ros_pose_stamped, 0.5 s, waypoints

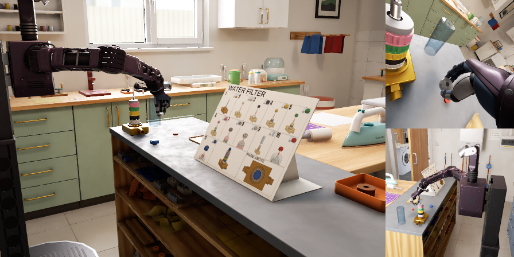R 542 -193 100, 0 0 -100, 77 64 0, 23, tips 12 21 104, 20 58 106, 5 57 105, -8 34 50, -18 33 44. Base. Camera -122 -1652 419, 48 84 -24, 87 -50 -1
pose: {position: {x: 0.5418, y: -0.1926, z: 0.0997}, orientation: {x: 0.423, y: 0.906, z: -0.001, w: 0.001}}
gripper: {position: 0.0234}
thumb: {thumb_x: 0.0122, thumb_y: 0.0215, thumb_z: 0.1041}
index: {index_x: 0.0203, index_y: 0.0579, index_z: 0.1055}
middle: {middle_x: 0.0055, middle_y: 0.0571, middle_z: 0.1047}
ring: {ring_x: -0.0080, ring_y: 0.0337, ring_z: 0.0495}
little: {little_x: -0.0176, little_y: 0.0334, little_z: 0.0443}
base: {forward: 0.0000, left: 0.0000, turn_left: 0.000}

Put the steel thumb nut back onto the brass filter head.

pose: {position: {x: 0.5040, y: -0.1506, z: 0.2055}, orientation: {x: 0.407, y: 0.913, z: 0.001, w: -0.002}}
gripper: {position: 0.0084}
thumb: {thumb_x: 0.0140, thumb_y: 0.0358, thumb_z: 0.1002}
index: {index_x: 0.0189, index_y: 0.0487, index_z: 0.1034}
middle: {middle_x: 0.0053, middle_y: 0.0517, middle_z: 0.1027}
ring: {ring_x: -0.0080, ring_y: 0.0342, ring_z: 0.0480}
little: {little_x: -0.0175, little_y: 0.0338, little_z: 0.0436}
base: {forward: 0.0000, left: -0.0001, turn_left: 0.000}
